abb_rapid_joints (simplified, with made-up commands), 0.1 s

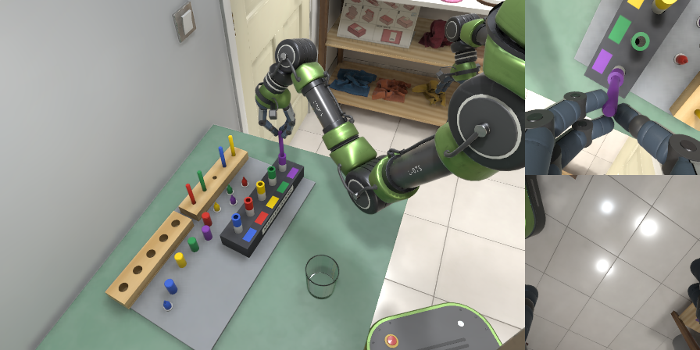R joints -3 55 20 2 -115 3, 660 -186 82, 0 0 -100, 100 0 0, 126, tips 0 -75 146, 12 74 147, -12 74 147. L joints 18 23 100 -29 -101 -138, 555 422 209, -7 -8 -99, 31 95 -10, 1, tips 0 9 146, 12 -13 148, -12 -5 145. Torso joints 675. Base. Camera -204 572 935, 64 -8 -76, -20 -98 -8
T_ROB_R: MoveAbsJ [-3.0,54.8,20.3,2.1,-115.0,3.2], v10, fine, tool0;
T_ROB_R: g_MoveTo 126.1;
T_ROB_R: Set_thumb [0.0,-74.8,145.6];
T_ROB_R: Set_index [11.5,73.6,146.7];
T_ROB_R: Set_middle [-11.5,73.6,146.7];
T_ROB_L: MoveAbsJ [18.2,22.9,100.0,-28.6,-100.8,-138.0], v10, fine, tool0;
T_ROB_L: g_MoveTo 1.1;
T_ROB_L: Set_thumb [0.0,9.3,146.0];
T_ROB_L: Set_index [11.5,-12.6,147.8];
T_ROB_L: Set_middle [-11.5,-5.3,145.2];
Set_torso [674.5];
Set_base [0.0,0.0,0.0];

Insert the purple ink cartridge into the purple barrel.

T_ROB_L: MoveAbsJ [18.3,20.4,96.4,-28.2,-95.4,-135.2], v200, fine, tool0;
T_ROB_L: g_MoveTo 0.3;
T_ROB_L: Set_thumb [0.0,4.4,144.1];
T_ROB_L: Set_index [11.5,-4.7,144.8];
T_ROB_L: Set_middle [-11.5,-5.7,145.8];
